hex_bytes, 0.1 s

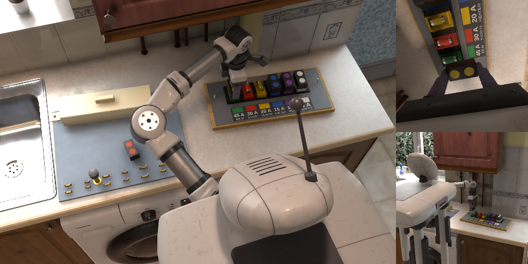R 104 1135 846, 0 100 0, 18 -1 -98, 62. Base. Camera 1252, -1 86 51, 100 1 0

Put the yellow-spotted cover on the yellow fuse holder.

9117A88098008008007E9800800800
